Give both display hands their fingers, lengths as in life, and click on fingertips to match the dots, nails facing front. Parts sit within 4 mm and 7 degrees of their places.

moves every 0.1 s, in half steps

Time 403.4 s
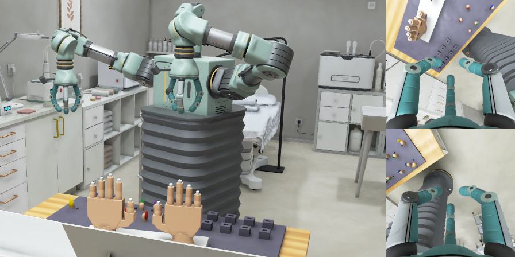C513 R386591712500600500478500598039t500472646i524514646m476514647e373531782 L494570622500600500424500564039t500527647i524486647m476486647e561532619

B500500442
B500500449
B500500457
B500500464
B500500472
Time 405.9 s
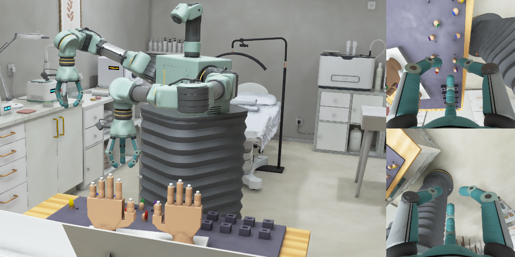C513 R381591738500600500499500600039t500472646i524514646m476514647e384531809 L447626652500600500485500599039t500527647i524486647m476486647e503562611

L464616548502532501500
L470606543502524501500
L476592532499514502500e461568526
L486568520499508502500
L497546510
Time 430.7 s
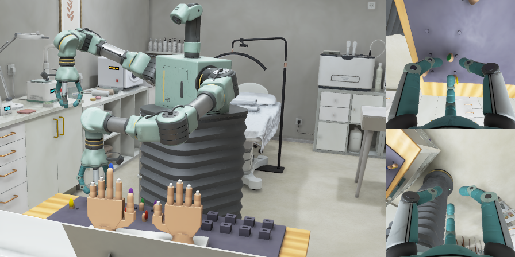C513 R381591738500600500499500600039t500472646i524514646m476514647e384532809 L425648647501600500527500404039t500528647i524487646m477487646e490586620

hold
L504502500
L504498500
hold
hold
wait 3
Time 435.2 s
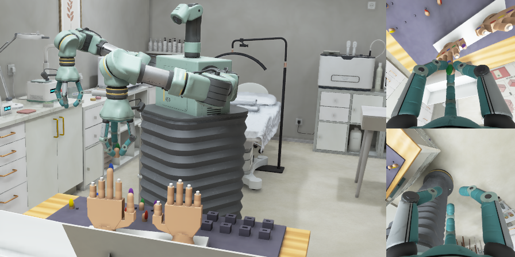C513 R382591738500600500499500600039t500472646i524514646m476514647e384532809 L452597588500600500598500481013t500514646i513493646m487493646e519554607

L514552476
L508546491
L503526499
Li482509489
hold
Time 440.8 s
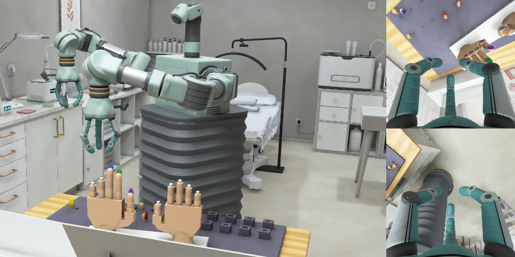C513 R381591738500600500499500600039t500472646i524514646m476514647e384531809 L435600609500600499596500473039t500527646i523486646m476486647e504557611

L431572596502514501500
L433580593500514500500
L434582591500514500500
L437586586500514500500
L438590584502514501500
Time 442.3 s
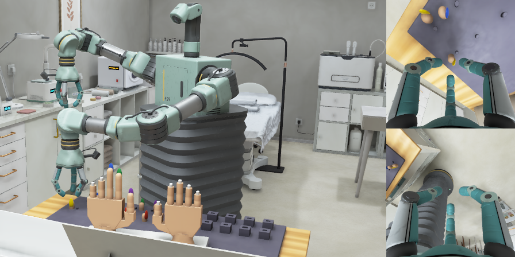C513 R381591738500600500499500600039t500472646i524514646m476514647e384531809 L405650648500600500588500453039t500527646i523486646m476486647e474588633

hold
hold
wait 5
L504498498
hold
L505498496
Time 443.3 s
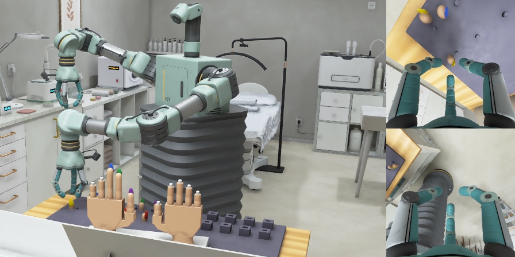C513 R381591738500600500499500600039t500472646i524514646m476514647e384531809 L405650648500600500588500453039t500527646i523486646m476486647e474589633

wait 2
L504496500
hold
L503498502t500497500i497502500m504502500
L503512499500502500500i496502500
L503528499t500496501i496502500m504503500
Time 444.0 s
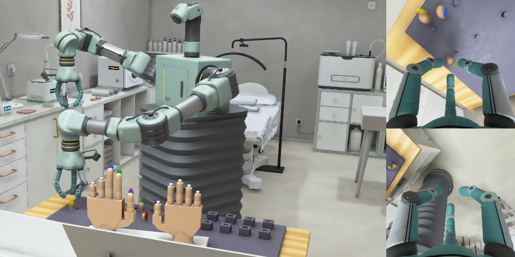C513 R381591738500600500499500600039t500472646i524514646m476514647e384531809 L405651648500600500588500452033t500525646i521488646m479488647e474589632

L503542499500504500500t500496501i496503500m504503500
L504544500t500496500i496503500m504503500
L504538500t500495500i496503500m505502500e497514510
L504526500t500495500i496502500m505502500e496506507
Lt500495500i496502500m505502500e495498504
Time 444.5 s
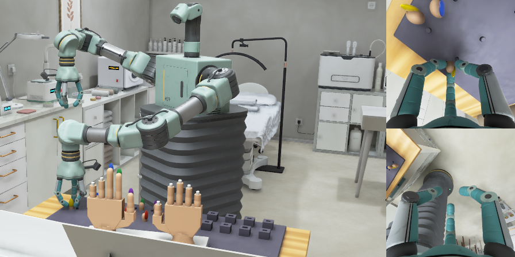C513 R381591738500600500499500600039t500472646i524514646m476514647e384531809 L405659648500600500587500451019t500518647i515491647m485491647e474592634

Lt500495500i496502500m505503500
Lt500495500i496502500m505503500
Lt500495497i494504496m507504496
Lt500487492i483510489m517510488
L503500499t500479487i474515480m526516479
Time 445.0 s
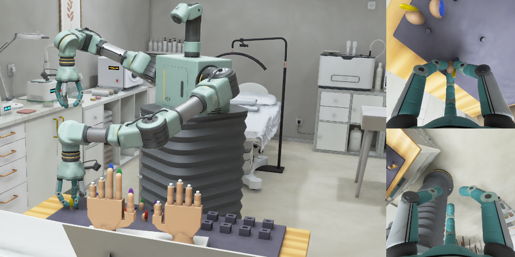C513 R381591738500600500499500600039t500472646i524514646m476514647e384531809 L405659648500600499587499451013t500515646i512493645m488492646e474592634

L504484498502502501500t500478487i474515480m527516479
L510462494502504501500t500481490i477512485m523515483
L527430481502516501500t500486493i483508490m518512488
L550408467500532500500
L570398449500558500500
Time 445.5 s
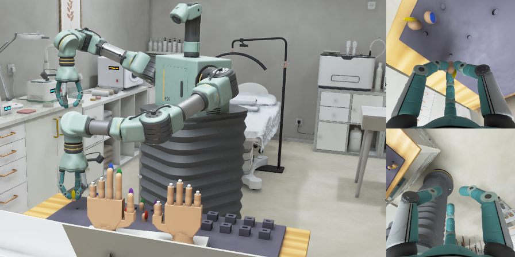C513 R381591738500600500499500600039t500472646i524514646m476514647e384531809 L409649645500600500582500442012t500515646i512494645m489492646e477587629

L583396438500582500500m518513487
L592400431500602500500t500483491i480510487m521514485
L598404430500612500500t500481489i477511485m523516482
L599410428500618500500t500479488i475513483m525517480
L600412429501620498500
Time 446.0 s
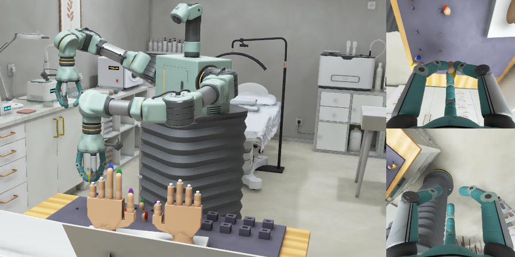C513 R381591738500600500499500600039t500472646i524514646m476514647e384531809 L427630631499600500524500403011t500514646i512494645m488493646e495570615

L601416428501620498500i475512483e599430459
L602418426499620497500e598436468
L603420424498620499500e601440474
L604422422498620499500e602436481
L604424422500622500500
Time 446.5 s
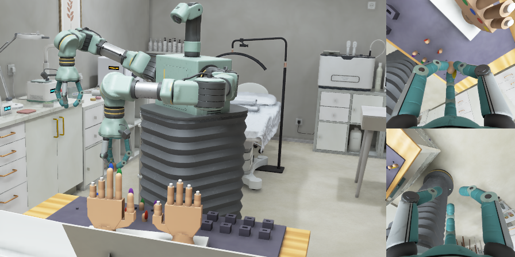C513 R382591738500600500499500600039t500472646i524514646m476514647e384531809 L448614615500600500444500417011t500514646i511494645m488493646e516556608

L606426423501622498500
L606428423500622500500
L607432422500620500500
L608436420500620500500m525518480
L611438419498620499500
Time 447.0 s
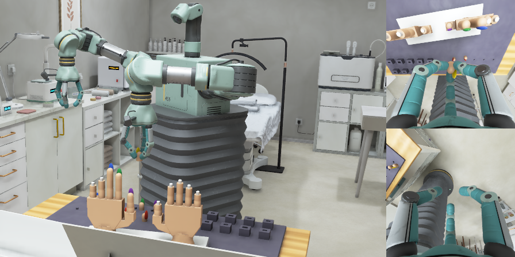C513 R382591738500600500499500600039t500472646i524514646m476514647e384531809 L469600599499600500401499485011t500514646i511494645m488493646e538546607

L612444418498622499500
L614450419498618499500
L612464418498604499500
L609482423500584500500
L588514438500556500500
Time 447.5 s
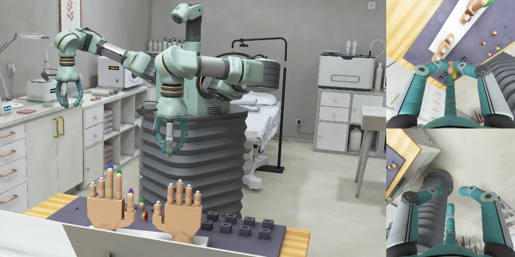C513 R382591738500600500499500600039t500472646i524514646m476514647e384531809 L491593582499600500416499554011t500514646i511494645m488493646e554542611

L562540455499534497500
L532550477499516497500t500481489i478510486m523517482
L514544492t500485492i483507491m518515487
L504526500
hold
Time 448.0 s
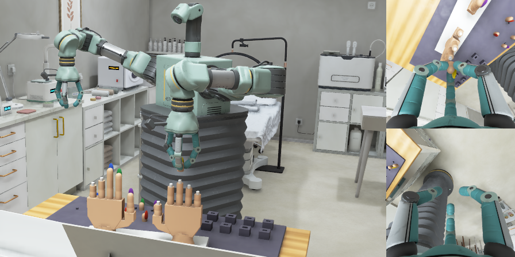C513 R382591738500600500499500600039t500472646i524514646m476514647e384531809 L497602578500600500422500563012t500515646i511493645m488493646e559547611

hold
hold
hold
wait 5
L500496504
L499496506
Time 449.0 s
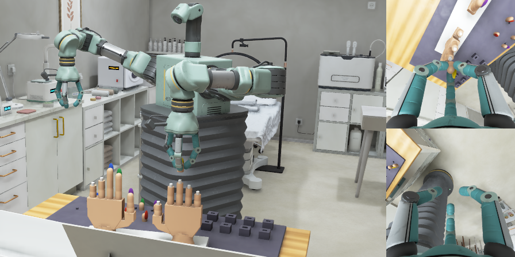C513 R382591738500600500499500600039t500472646i524514646m476514647e384531809 L497602578500600500422500563012t500515646i511493645m488493646e559547611

L497496505
hold
hold
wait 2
L502510501499498502500
L503524499499496502500
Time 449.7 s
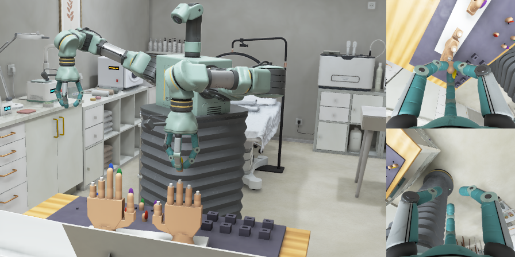C513 R382591738500600500499500600039t500472646i524514646m476514647e384531809 L496602578500600500422500563012t500515646i511493645m488493646e559547611

L504530498497494501500
L503526499
L502520501
L501518503500500500500
L501518503
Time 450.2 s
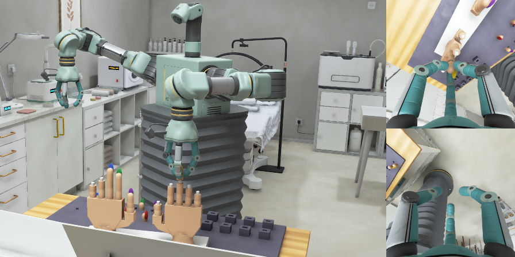C513 R382591738500600500499500600039t500472646i524514646m476514647e384531809 L497608577500600499420500561012t500515646i511493645m488493646e559549611

L501518503
L503514502
L503510502t499483490i481509488m521517483
Lt499481489i479511486m523518481
Lt499479487i476512483m526519478
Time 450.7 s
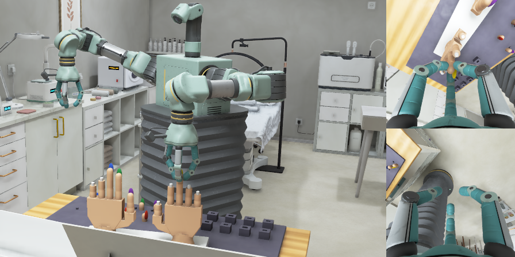C513 R382591738500600500499500600039t500472646i524514646m476514647e384531809 L497610577500600499421500561012t500515645i511494645m488493646e559550611

Lt499479488i476512484
Lt499479488m525519479
L502506501t499479488
L502512501
L503520499
L505526499
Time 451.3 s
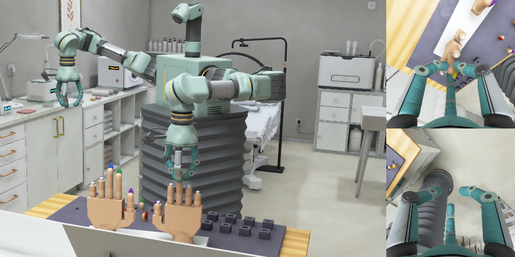C513 R382591738500600500499500600039t500472646i524514646m476514647e384531809 L496610578500600499421500561011t500514645i511494645m488494645e559550611

L507528500
Li476514482m527515481
hold
hold
hold
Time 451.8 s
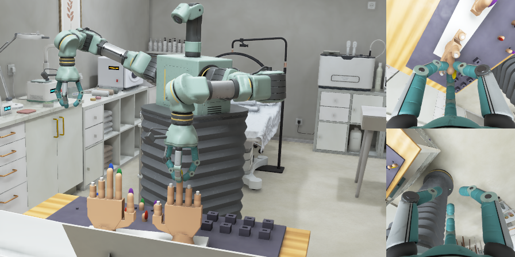C513 R381591739500600500499501600039t500472646i524514646m476514647e384531809 L496611578499600499421500561011t500514645i511494644m488493645e559551611

hold
L504514500t500485492i481511488m521512487
L502504501t500495498i493504497m508504497
L502498501t500501500i501500500m499500500
L502492501t500502500i501499500m499499500
L501468505500502500500t500503500i502499500m498499500
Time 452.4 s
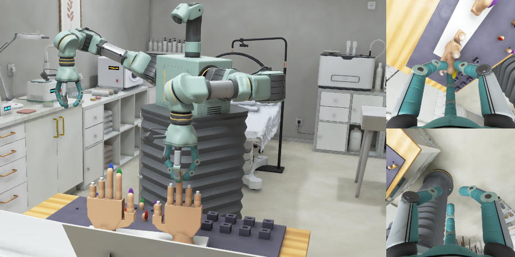C513 R381591738500600500499500600039t500472646i524514646m476514647e384531809 L496610577500600500420500561016t500516645i513492645m486491646e559550610

L499442513500506500500t500504500i503498500m497499500
L483430541500524500500t500510500i509495500m491495500
L465442570500544500500t500509501i509495501m491495501
L446480598500568500500i508496501e474476496
L436518611500586500500i504498501
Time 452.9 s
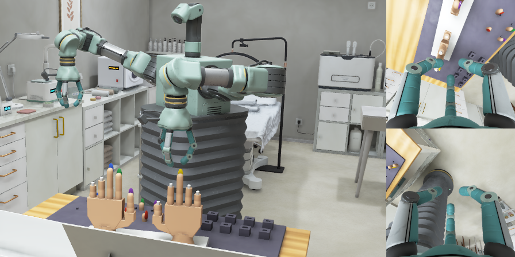C513 R382591738500600500499500600039t500472646i524514646m476514647e384531809 L490601588500600499438500579037t500527646i522487646m477487646e558546611

L434552614501596498500
L437572614501602498500i501499501
L440586609500602500500
L444592606502602501500
L448600599502602501500
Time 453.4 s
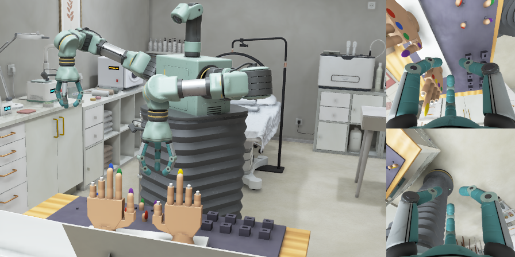C513 R382591738500600500499500600039t500472646i524514646m476514647e384531809 L478617610500600499504501600039t500527646i524486647m476486647e549548608

L452606592502602501500
L455616583502600501500
L461620573502594501500
L469616556502574501500
L481606540502552501500
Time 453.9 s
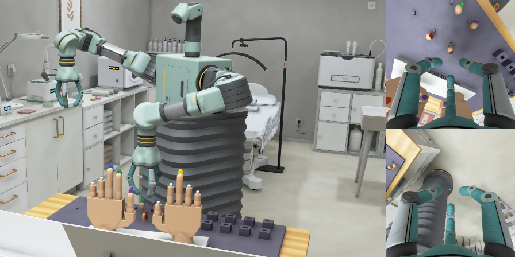C513 R381591738500600500499500600039t500472646i524514646m476514647e384531809 L469640625501600500563500578039t500527646i524486647m476486647e534555606

L489580522499528502500
L498556511
L502530504499504502500
hold
L502502501
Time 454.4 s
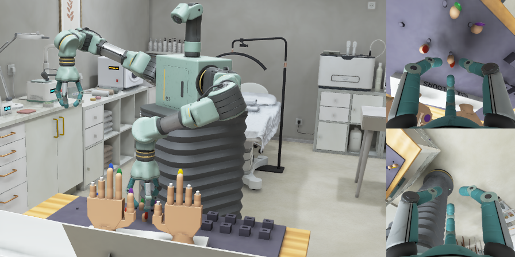C513 R382591738500600500499500600039t500472646i524514646m476514647e384531809 L469650627500600500570500572039t500527646i524486647m476486647e529562606

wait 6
L503498499
hold
hold
hold
L502514501500496500500t500496500i496502500m503502500
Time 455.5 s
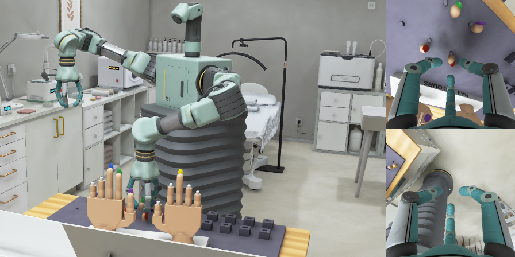C513 R382591738500600500499500600039t500472646i524514646m476514647e384531809 L468650626500600500570500572039t500527646i524486647m476486647e529562606

L503528502500494500500i495503500m504502500
L503542502500492500500t500495500m504502500
L503544502500492500500t500495500i495503500m504503500
L503538499t500496500i495503500m504503500
L502528501t500495500i495503500m504503500
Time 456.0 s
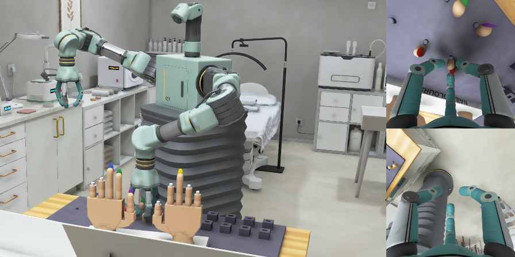C513 R382591738500600500499500600039t500472646i524514646m476514647e384531809 L469658626500600500566500575025t500520646i517490647m481490647e528566606

Lt500495500i495503500m505502500
Lt500495500i495503500m505502500
Lt500495500i495503500m505502500
Lt500499500i498501499m501501500
Lt500491495i488508492m512507493
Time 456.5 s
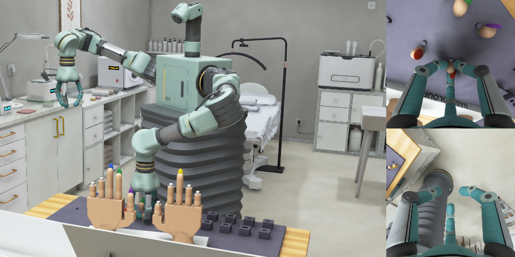C513 R382591738500600500499500600039t500472646i524514646m476514647e384531809 L469659626500600500566500575016t500516647i513492648m485491648e528567606

L503496499t500483490i477514484m522513485
L503482499500498500500t500477486i471517478m528516479
L503460499500494500500i472517479
L504424493500476500500t500484491i479513485m521512486e516456496
L509394485500454500500t500485492i481513487m519511488
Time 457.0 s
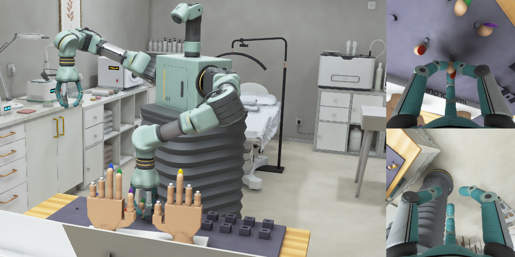C513 R382591738500600500499500600039t500472646i524514646m476514647e384531809 L469655626500600500563500577013t500514646i511492646m487493646e529565606

L516372470500424500500
L522366459500402500500
L529368447500388500500t500484491i479514485m521511486
L532374438500382500500t500481489i477515483m524513484
L536380428500380500500t500479488i475516481m526514482
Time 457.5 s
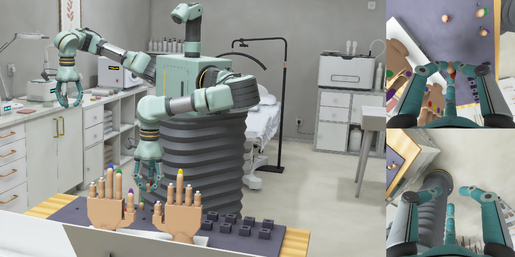C513 R382591738500600500499500600039t500472646i524514646m476514647e384531809 L473629617500600500504500600013t500514646i512493646m487493646e541554607

L540386421500380500500t500478487i473517479m527515480
L541392415500380500500
L544398410500382500500
L547404405500382500500t500480489i476516482m524513484
L550412400500384500500t500478487i474517479m527514481
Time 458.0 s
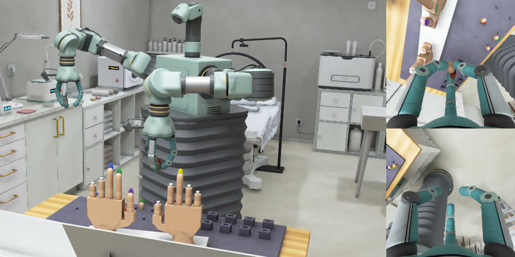C513 R382591738500600500499500600039t500472646i524514646m476514647e384531809 L481608600499600500429500570012t500514646i511493646m487493646e551548609

L550426397500394500500
L550446400501408498500t500480489i476516482m524513484
L540482417499436497500t500478487i474518479m527515481
L530516441499462497500
L517536468498484499500t500480489i476516482m524513484
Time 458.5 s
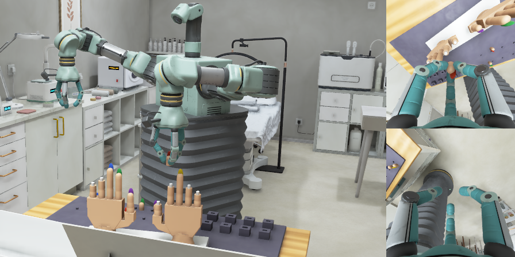C513 R382591738500600500499500600039t500472646i524514646m476514647e384531809 L489600581500600501402500518012t500514646i512493646m487493646e554547610

L507536488t500485492i481513487m519510488
L503524499
hold
hold
hold
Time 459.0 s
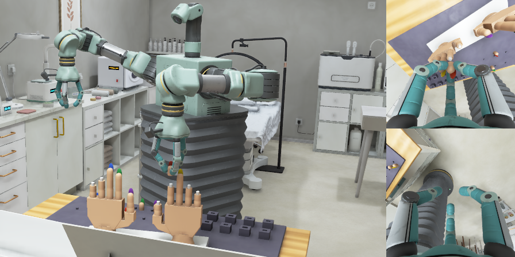C513 R382591738500600500499500600039t500472646i524514646m476514647e384531809 L490605579500600500401500516013t500515646i512493646m487493646e554549609

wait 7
L500496504
hold
hold
hold
hold
L503510502496504502500
L504522500494508506500i482514487m519510489
L504530500
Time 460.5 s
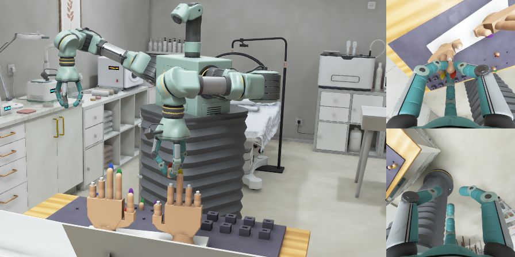C513 R382591738500600500499500600039t500472646i524514646m476514647e384531809 L490607579498600498402499518013t500515646i512493646m487493646e555550609

L503526502495506504500
L502522501
L502518501
L502520501e492498498
L501520503e492500498
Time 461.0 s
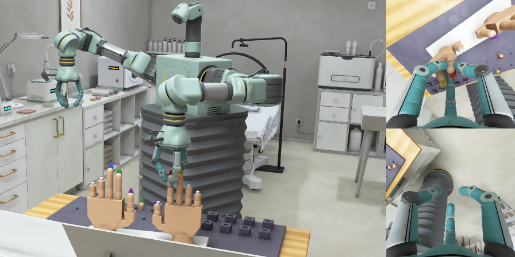C513 R382591738500600500499500600039t500472646i524514646m476514647e384531809 L491612578497600497402498520013t500515646i512493646m487493646e557552610

Lt500483491i480515486m520511488
Lt500482490i479515484m521512486
Lt500480488i476517482m524513484
Lt500478486i474518479m526515481
hold
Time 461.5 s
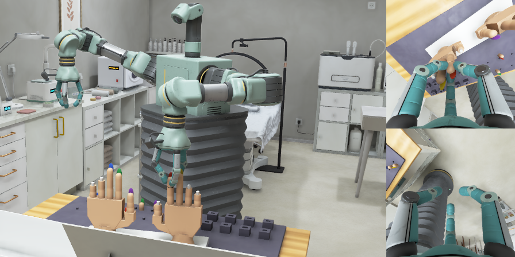C513 R382591738500600500499500600039t500472646i524514646m476514647e384531809 L490613579497600497402498520012t500514645i512493646m487493646e557552610

Lt500478487
L503506502
L503514502
L504520500
L506524501
L506526501
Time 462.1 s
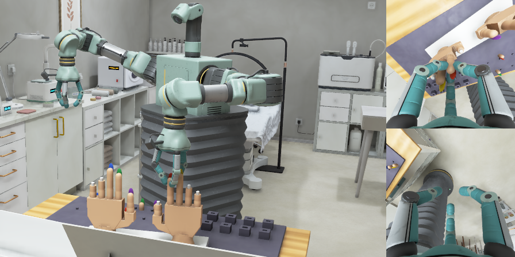C513 R382591739500600500499500600039t500472646i524514646m476514647e384531809 L490614579497600496402497520012t500514645i512493646m487493645e557553610

Lt500479488i473516479m526515481
hold
hold
L504514500t500484491i479513486m520512487
L503502502t500495498i492505497m508504497
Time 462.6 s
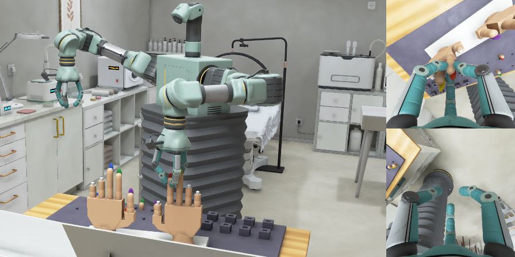C513 R382591739500600500499500600039t500472646i524514646m476514647e384532809 L490614579496600496402497520012t500514645i511493645m487493645e557553610

L503498502t500501500i501500500m500500501
L502492501t500502500i502499500m499499500
L501470503501500498500t500503500i502499500m498499500
L497446510501502498500t500504500i503499500m497498500
L481430533501508498500t500511500i510495500m491495500
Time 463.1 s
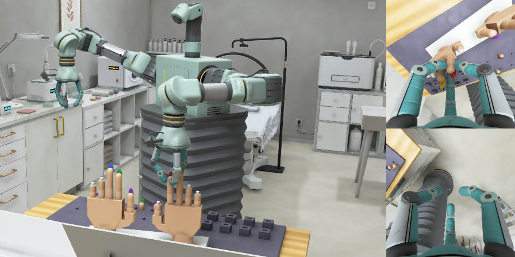C513 R382591738500600500499500600039t500472646i524514646m476514647e384531809 L490611579498600497402498520019t500518646i515491646m485491646e557551610

L461434558502516497500t500509500
L438462584502524497500t500506501
L425494599502532497500t500502501m497498501
L420524604504536498500
L420546604504538498500
